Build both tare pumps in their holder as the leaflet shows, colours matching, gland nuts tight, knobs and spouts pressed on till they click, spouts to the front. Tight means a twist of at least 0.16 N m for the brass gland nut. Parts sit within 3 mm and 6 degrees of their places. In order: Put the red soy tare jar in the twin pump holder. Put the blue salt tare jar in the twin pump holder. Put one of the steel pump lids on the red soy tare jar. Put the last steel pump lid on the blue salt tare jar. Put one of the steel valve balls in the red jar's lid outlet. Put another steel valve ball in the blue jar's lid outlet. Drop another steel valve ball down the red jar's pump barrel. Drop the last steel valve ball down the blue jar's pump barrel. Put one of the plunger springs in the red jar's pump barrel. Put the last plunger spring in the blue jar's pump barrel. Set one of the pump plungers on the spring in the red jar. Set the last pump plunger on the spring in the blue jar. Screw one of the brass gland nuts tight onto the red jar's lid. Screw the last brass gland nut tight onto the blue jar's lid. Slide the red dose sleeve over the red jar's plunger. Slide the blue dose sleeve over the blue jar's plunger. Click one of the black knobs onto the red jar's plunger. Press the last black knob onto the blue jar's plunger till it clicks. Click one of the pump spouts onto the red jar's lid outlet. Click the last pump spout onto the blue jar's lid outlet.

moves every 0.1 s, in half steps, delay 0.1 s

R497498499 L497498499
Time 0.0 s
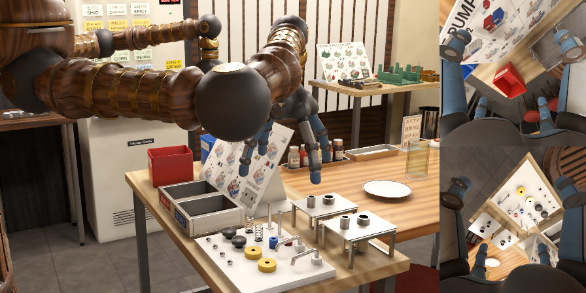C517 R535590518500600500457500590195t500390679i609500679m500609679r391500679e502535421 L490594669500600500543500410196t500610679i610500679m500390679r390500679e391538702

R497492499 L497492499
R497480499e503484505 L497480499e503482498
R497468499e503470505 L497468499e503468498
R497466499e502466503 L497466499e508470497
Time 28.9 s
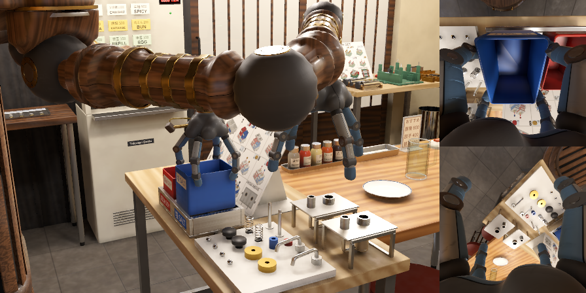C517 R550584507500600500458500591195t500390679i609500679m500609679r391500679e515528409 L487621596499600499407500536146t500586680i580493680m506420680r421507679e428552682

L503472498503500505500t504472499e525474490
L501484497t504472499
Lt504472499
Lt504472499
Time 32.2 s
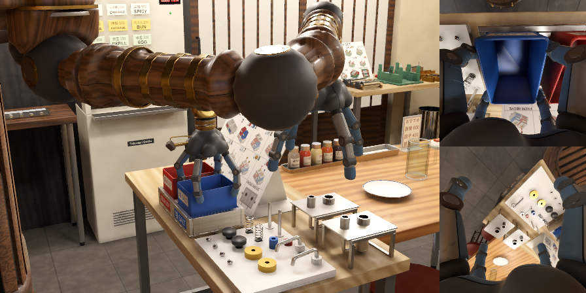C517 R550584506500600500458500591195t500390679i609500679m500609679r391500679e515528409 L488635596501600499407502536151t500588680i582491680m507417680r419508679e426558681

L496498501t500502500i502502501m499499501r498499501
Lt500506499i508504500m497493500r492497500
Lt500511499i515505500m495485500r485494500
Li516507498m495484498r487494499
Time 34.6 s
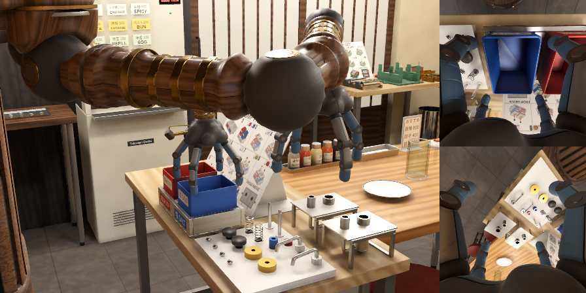C517 R554590516499600500468500595174t500403679i597500679m500597679r403500679e522532421 L487624598501600499407502536176t500598679i597500679m500402679r402500679e423552684

R522546586501524497500t500505500i489500500m500489500r511500500 L457462582e414470544
R521544585502524499500t500506500i489500500m500489500r511500500 L450474594e400478541
R523544584502524499500t500507500i489500500m500489500r511500500 L450480597e395482535
R523546584501524497500t500508500i489500500m500489500r511500500 L451484596e390484531
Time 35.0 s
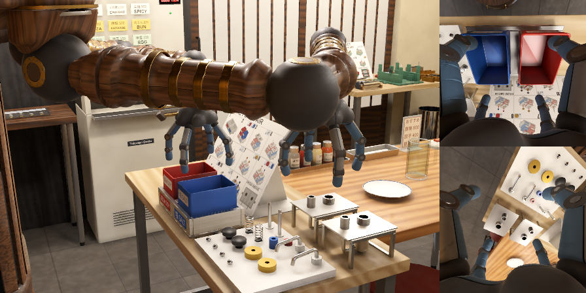C517 R559600535499600499487500599153t500410679i584500679m500584679r416500679e530537438 L478616616502600499407502536176t500598679i597500679m500402679r402500679e401546693

R524548582501524497500t500508500i489500500m500489500r511500500 L451486596e395480523
R524546582501524497500t500509500i489500500m500489500r511500500 L451488596e398482516
R526546581502524496500t500509500i488500500m500488500r512500500 L453488595e399486511
R523546581502526496500t500509500i488500500m500488500r512500500 L453490595e406486503
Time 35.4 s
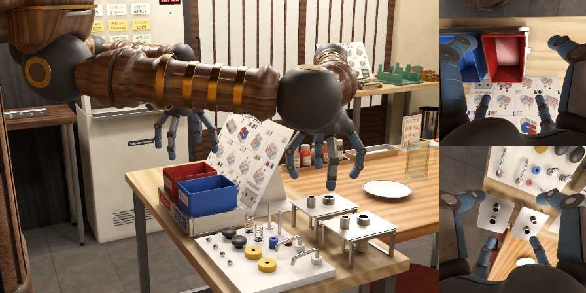C517 R565611553499600499505501600129t500421679i570500679m500570679r430500679e534542457 L467614638502600498407502536176t500598679i597500679m500402679r402500679e376542697

R523546581501526497500t500509500i488500500m500488500r512500500 L451492596e410486498
R524546582502524499500t500511500i488500500m500488500r512500500 L451492596e410484496
R526546581503524498500t500512500i487500500m500487500r513500500 L451494596e417490491
R523540569502522496500t500512500i487500500m500487500r513500500 L453494595e423488489
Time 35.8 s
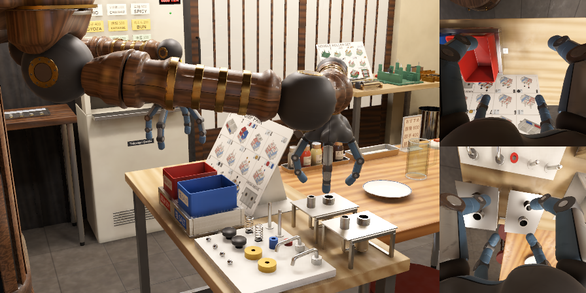C517 R570621572499600499524501597102t500434679i556500679m500556679r444500679e535547477 L457612659502600498407502536176t500598679i597500679m500402679r402500679e355539695

R517532554502516496500t500513500i487500500m500487500r513500500 L452494593
R511518531502510496500t500513500i487500500m500487500r513500500 L452494593
Rt500513499i494500499m500494499r506500499 L452494593
R501498497502500499500t500513499i493500499m500493499r507500499 L452494593e454492485
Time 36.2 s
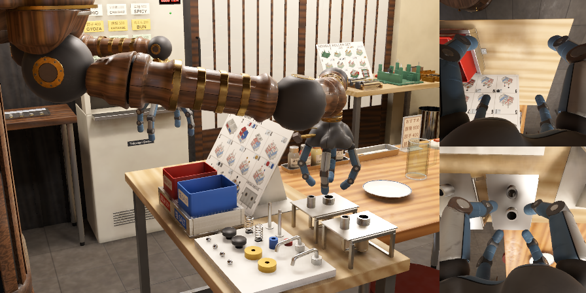C517 R574627583500600499535501594070t500450679i540500679m500540679r460500679e535549486 L446611681501600498407502536176t500598679i597500679m500402679r402500679e339538692

Rt500513500 L453496595e459490486
Rt500503498i491500497m500491497r509500497 L458498584e469490490
Rt500499500i500500501m500500501r500500501 L466500567
Rt500501500i501500500m500501500r499500500 L480498538
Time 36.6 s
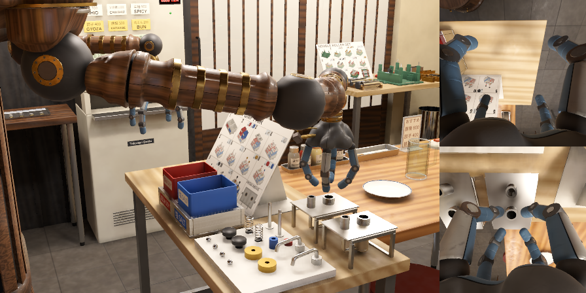C517 R574628582500600500534500594051t500462678i533500677m500533677r467500677e535550485 L436611700501600498407502536176t500598679i597500679m500402679r402500679e331536689

Rt500512497i488500495m500488495r512500495 L492496513
Rt500522491i472500486m500472486r528500486
Rt500499502i503500502m500502502r497500502
Rt500492504
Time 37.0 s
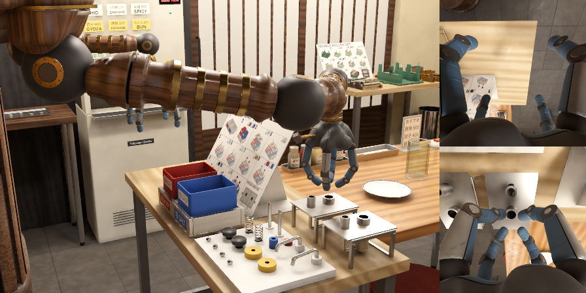C517 R574627582500600500534500594021t500477673i517500670m500517671r483500671e535550485 L435611704501600499407502536176t500598679i597500679m500402679r402500679e330536688

Ri517500508
Rt500497501r493500502
R498496494 L501496494
Ri501500500
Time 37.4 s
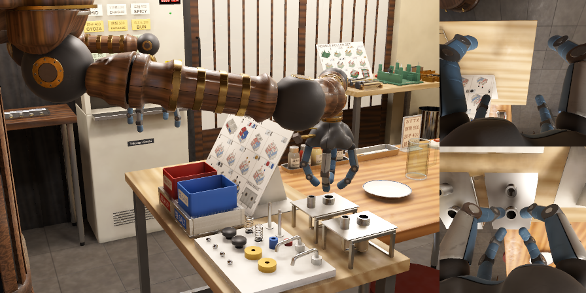C517 R574627582500600500534500594049t500465679i534500679m500534679r466500679e535549485 L435611704501600499407501536176t500598679i597500679m500402679r402500679e331536688

Rm500501500
hold
hold
R501518497
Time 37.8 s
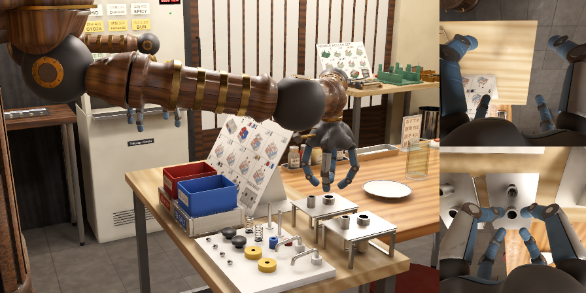C517 R574627582500600500534500594050t500465679i535500679m500535679r465500679e535549485 L435611704501600499407501536176t500598679i597500679m500402679r402500679e331536688

R504538495e496516512
R502544496
R501536497
R498528497500502500500
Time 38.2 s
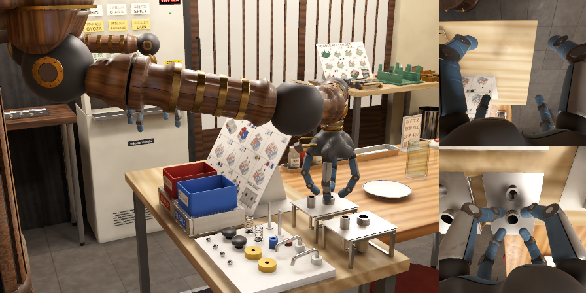C517 R575636582500600500534501594050t500465679i535500679m500535679r465500679e534553486 L435611704501600499407501536176t500598679i597500679m500402679r402500679e331536688

R498520497
R498510497
hold
hold
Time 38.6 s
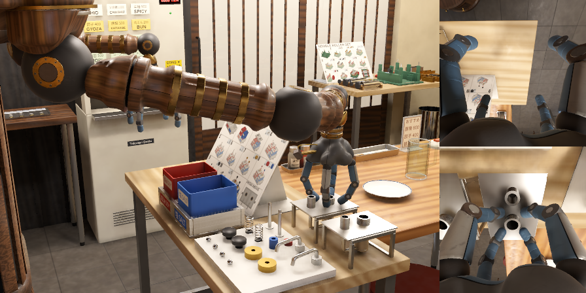C517 R574639582500600499535501594050t500465679i535500679m500535679r465500679e533555486 L435611704501600499407501536176t500598679i597500679m500402679r402500679e331536688

Rt500503500i497500500m500497500r502500500
Rt500508500i492500500m500491500r508500500
Rt500512500i488500500m500487500r512500500
Rt500512500i488500500m500487500r512500500
Rt500502499i496500498m500496498r503500498
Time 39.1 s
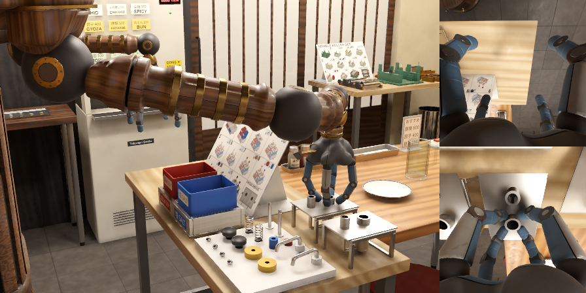C517 R574639582500600499535501594029t500476679i525500680m500525680r475500679e533555486 L435611704501600499407501536176t500598679i597500679m500402679r402500679e331536688

Rt500508495i488500493m500486492r512500493
Rt500516490i477500486m500475484r523500486
Rt500521488i471500482m500469480r529500482
Rm500470481
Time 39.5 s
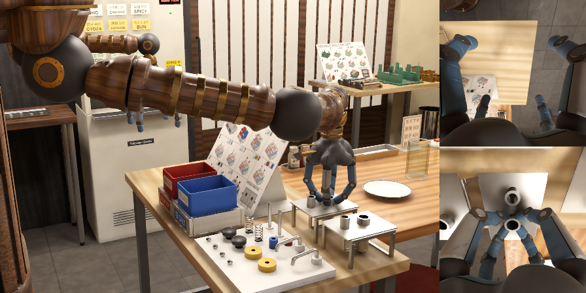C517 R574639582500600499535501594026t500477678i523500677m500523678r477500677e533555486 L435611704501600499407501536176t500598679i597500679m500402679r402500679e331536688

Rr528500483
Ri473500483
hold
R499492498
R499476498
R499456498
R499430498e506462498
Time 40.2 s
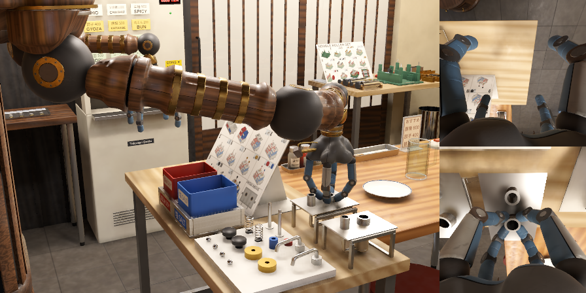C517 R575635582500600499535500594026t500477678i523500678m500523678r477500677e534553486 L435611704501600499407501536176t500598679i597500679m500402679r402500679e331536688

R496408498e508450497
R486404497e507454496
R469414497e504466492
R443432498e504472488
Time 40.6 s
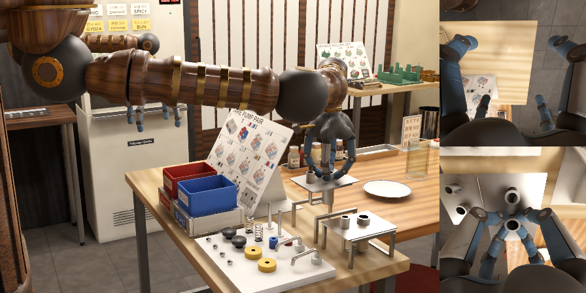C517 R571616582500600500535500594026t500477678i523500678m500523678r477500677e536544483 L435611704501600499407501536176t500598679i597500679m500402679r402500679e331536688

R420446499e503480486
R403460503499500503500e500494490
R401468507501500504500e501494497
R400476512e500496507
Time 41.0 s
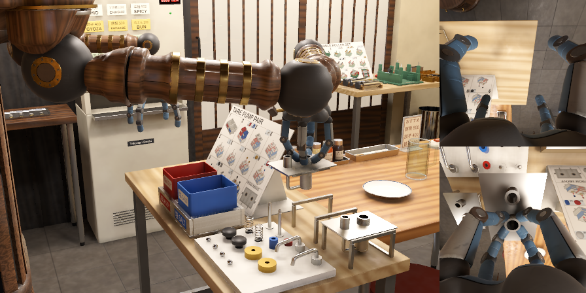C517 R552607583500600500535500594026t500477678i523500678m500523678r477500677e536541479 L435611704501600499407501536176t500598679i597500679m500402679r402500679e331536688

R399480515e500500517
R398482521e499502523
R400484527501500504500e498502533
R402488533e497502546
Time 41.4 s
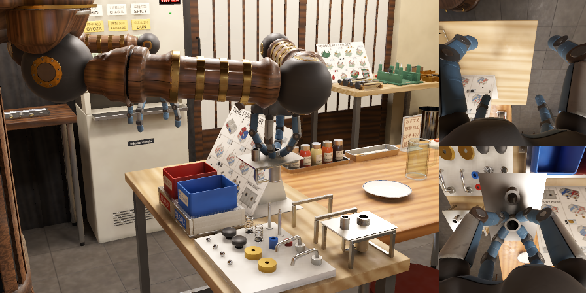C517 R530604587499600501535500594026t500477678i523500678m500523678r477500677e536540483 L435611704501600499407501536176t500598679i597500679m500402679r402500679e331536688

R404490536e495502554
R407490544e493504561
R409492547501498504500e490504567
R411496551e486506572
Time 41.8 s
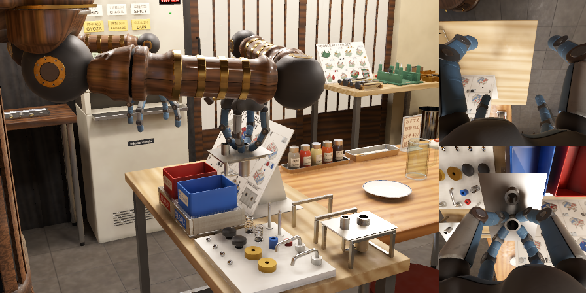C517 R510603597498600501535500594026t500477678i523500678m500523678r477500677e535540495 L435611704501600499407501536176t500598679i597500679m500402679r402500679e331536689

R414496556501500502500e482504580
R419498562t500520488m499471482r527500484e478504582
R423500564501500502500e476502582
R425502568502500503500e469504586
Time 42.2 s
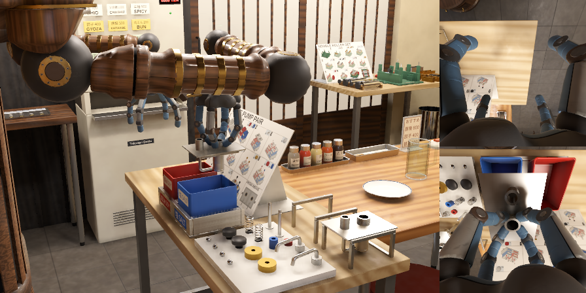C517 R492603611497600501535500594026t500477678i523500678m500523678r477500677e530541513 L435611704501600499407501536176t500598679i597500679m500402679r402500679e331536689

R430506572e465508584
R436512570e461510582
R444520564e462512572
R463538542e473520545
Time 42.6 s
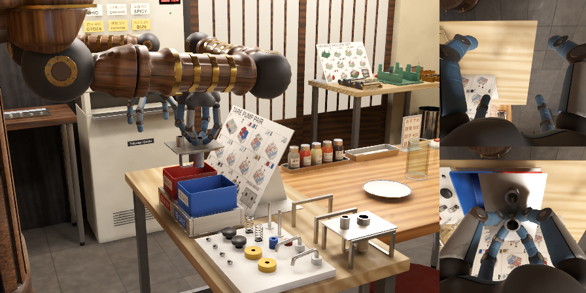C517 R478607627496600501535500594026t500477678i523500678m500523678r477500677e522542530 L435611704501600499407501536176t500598679i597500679m500402679r402500679e331536689

R484556516e485534517 L499498496
R496562501e493540500
R501554497e494530499
R499530496501500502500
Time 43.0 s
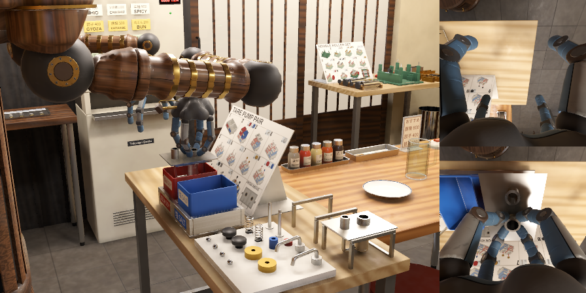C517 R475620629496600501535500594026t500477678i523500678m500523678r477500677e519549532 L435611704501600499407501536176t500598679i597500679m500402679r402500679e331536689

R499506496
hold
hold
R499504498499500503500
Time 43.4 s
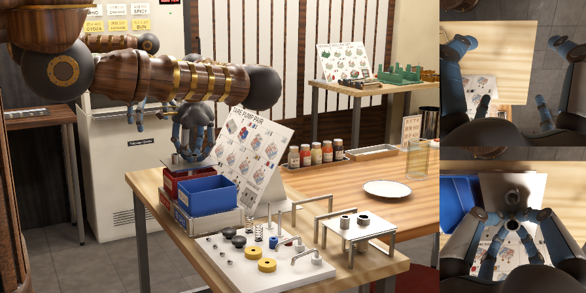C517 R475621629496600501535500594026t500477678i523500678m500523678r477500677e520550532 L435611704501600499407501536176t500598679i597500679m500402679r402500679e331536689

R499514498499500506500
R498514497
R499510496
R504504495
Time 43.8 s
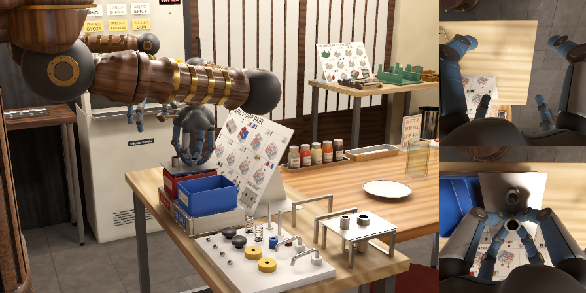C517 R475625629493600501535502594026t500477678i523500678m500523678r477500677e519553532 L435611704501600499407501536176t500598679i597500679m500402679r402500679e331536689

R507500493
R505498494499500498500
R501500497
R497500499498500497500
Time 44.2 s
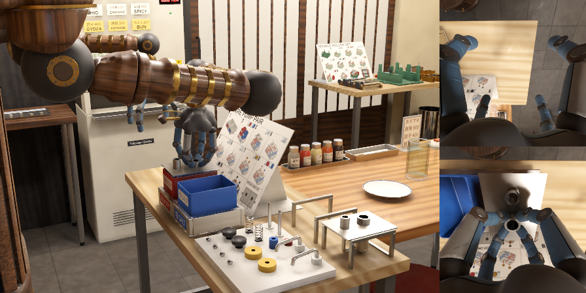C517 R476626629494600500535502594026t500477678i523500678m500523678r477500677e519553531 L435611704501600499407501536176t500598679i597500679m500402679r402500679e331536689

R494502499497500495500
R493504500497500495500
R494506499
hold
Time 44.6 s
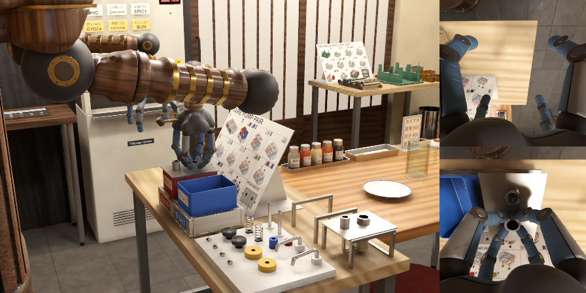C517 R476627629497600498535503594026t500477678i523500677m500523678r477500677e518553534 L435611704501600499407501536176t500598679i597500679m500402679r402500679e331536689

hold
R499496498t500521487i473500484
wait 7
R498498497t500515492i481500490m500479489r519500490
Rt500504497i494500497m500494497r506500497
Rt500499500i501500500m500501500r499500500
Rt500499500i501500500m500501500r499500500
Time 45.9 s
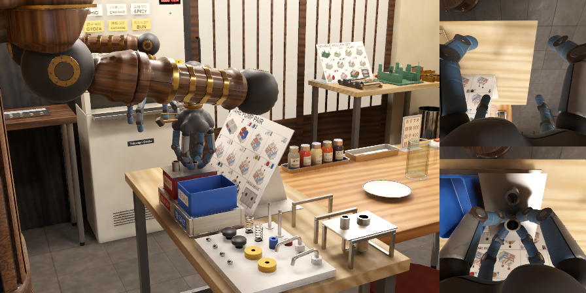C517 R476627629497600498535503594030t500475678i524500678m500525678r474500678e518553534 L435611704501600499407501536176t500598679i597500679m500402679r402500679e331536689

Rt500499500i502500500m500501500r499500500
Rt500498500i502500500m500502500r498500500
Rt500494500i506500500m500507500r494500500
Rt500494500i506500500m500509500r493500500
Ri506500501m500509501r495500501
Rt500498501m500507501r498500501
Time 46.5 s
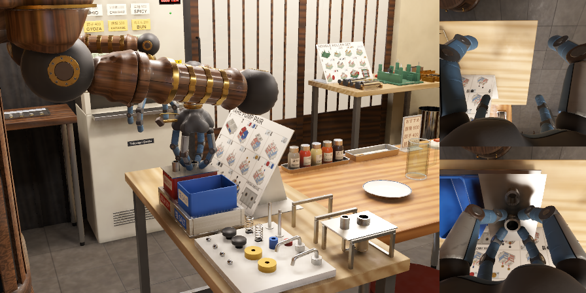C517 R475627629497600498535503594042t500469678i530500678m500531678r468500678e518553534 L435611704501600499407501536176t500598679i597500679m500402679r402500679e331536689

R501492497t500497501i504500501m501507501r497500501
R501470497i503500500m501506501
R505446494m500501500
R524440479501500497500m500498500
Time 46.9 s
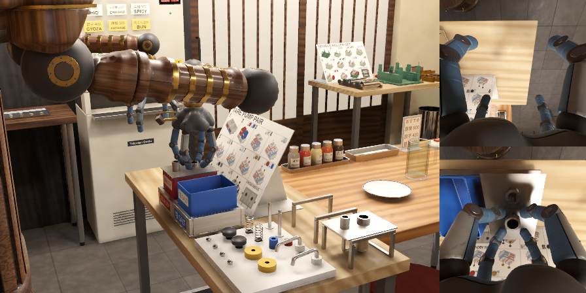C517 R476623629497600498535503594052t500466679i534500679m500538679r466500679e519550533 L435611704501600499407501536176t500598679i597500679m500402679r402500679e331536689

R549446462m500497500e527470462
R569462448e533476446
R579478439e534488433
R584490436e533494427
